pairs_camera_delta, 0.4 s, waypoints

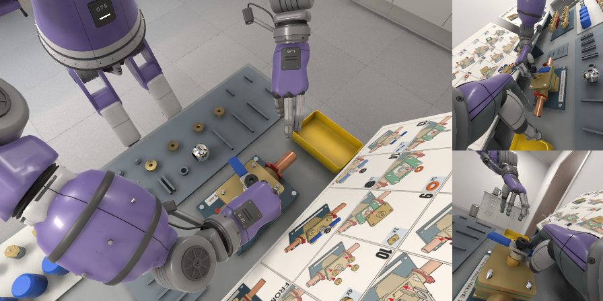R 69 91 531, 28 9 96, 77 -62 -17, 0, tips 16 46 120, 23 53 124, 5 42 119, -11 43 56. L 119 -81 564, 15 59 79, 12 -81 58, 61, tips 15 1 125, 17 -47 124, 4 -102 125, -12 -92 120. Base. Camera 605, -2 -48 -88

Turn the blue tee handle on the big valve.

R: position x=-2 y=+1 z=-3 rotation rx=+0.1 ry=+2.3 rz=+4.4 thumb thumb_x=+3 thumb_y=+29 thumb_z=-17 index index_x=-5 index_y=-24 index_z=-12 middle middle_x=+0 middle_y=-7 middle_z=-4 ring ring_x=+0 ring_y=+1 ring_z=+0 | L: position x=-1 y=-1 z=-1 rotation rx=+0.1 ry=+0.2 rz=+0.6 grip=+2 thumb thumb_x=+0 thumb_y=-1 thumb_z=+0 index index_x=+0 index_y=-2 index_z=+0 middle middle_x=+0 middle_y=-4 middle_z=+0 ring ring_x=+0 ring_y=-4 ring_z=+1 | base forward=-1 left=+0 turn_left=+0.0
